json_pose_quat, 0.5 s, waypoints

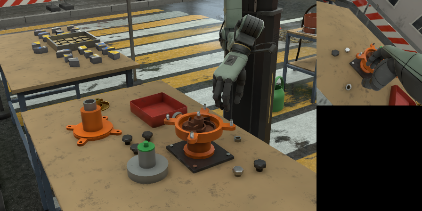R 509 274 939, 0 0 -100, 100 -10 0, 48, tips 20 23 148, 31 89 150, 8 90 150, -13 48 79. Base. Camera 1483 853 1440, -66 -62 -41, -67 74 -5
{"arm": {"position": [0.509, 0.274, 0.939], "rotation": [0.001, 0.740, 0.673, 0.003], "gripper": 0.048, "thumb": [0.020, 0.023, 0.148], "index": [0.031, 0.089, 0.150], "middle": [0.008, 0.090, 0.150], "ring": [-0.013, 0.048, 0.079]}, "base": [0.000, 0.000, 0.000]}

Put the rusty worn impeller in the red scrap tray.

{"arm": {"position": [0.599, 0.240, 0.981], "rotation": [0.000, 0.748, 0.663, 0.001], "thumb": [0.020, 0.022, 0.148], "ring": [-0.013, 0.049, 0.079]}}
